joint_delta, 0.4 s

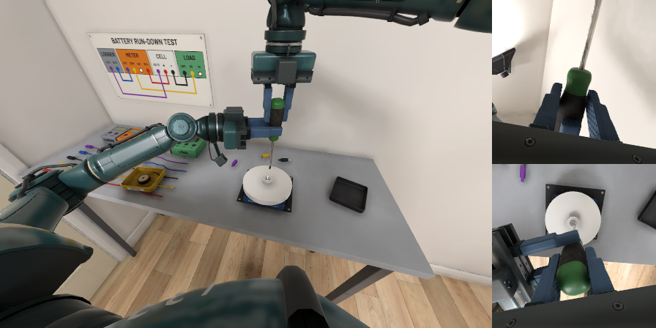R joints 126 -2 -106 60 -51 95 40, 474 43 1083, -1 -1 -100, 32 -95 1, 29. L joints 55 52 -51 117 112 -24 -35, 473 42 1054, 35 -94 -3, 94 34 2, 31. Torso joints 305. Base. Camera 111 21 1242, 74 19 -65, 25 -97 0

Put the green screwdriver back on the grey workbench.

R500499500499500500500527 L499499499501499500499469 B500500500
